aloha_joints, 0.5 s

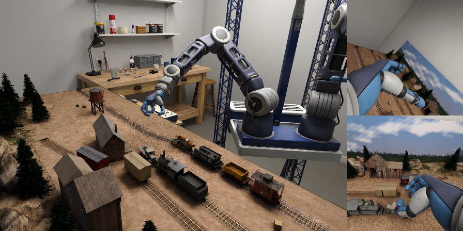R joints -46 -44 -108 114 18 11 -16, 429 -597 169, 66 25 -71, 37 -93 2, 17, tips 14 19 90, 14 60 92, 5 37 62, -9 34 55. L joints -24 -12 -16 144 -38 -47 120, 583 -34 358, 31 -95 5, -95 -30 9, 81, tips 13 10 103, 18 -89 104, 3 -89 105, -11 -90 102. Torso joints 563. Camera 1230 -466 505, -92 -7 -38, -8 100 3
[-0.411, -0.209, -0.272, 2.519, -0.665, -0.821, 2.089, 1.00, 0.013, 0.010, 0.103, 0.018, -0.089, 0.104, 0.003, -0.089, 0.105, -0.011, -0.090, 0.102, -0.806, -0.767, -1.887, 1.996, 0.314, 0.198, -0.282, 0.21, 0.014, 0.019, 0.090, 0.014, 0.060, 0.092, 0.005, 0.037, 0.062, -0.009, 0.034, 0.055, 0.563]

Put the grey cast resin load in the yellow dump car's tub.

[-0.411, -0.209, -0.272, 2.518, -0.666, -0.820, 2.090, 1.00, 0.013, 0.010, 0.103, 0.018, -0.089, 0.104, 0.003, -0.089, 0.105, -0.011, -0.090, 0.102, -1.024, -0.927, -2.154, 1.783, 0.105, 0.319, -0.414, 0.21, 0.014, 0.019, 0.090, 0.014, 0.060, 0.092, 0.005, 0.037, 0.062, -0.009, 0.034, 0.055, 0.564]
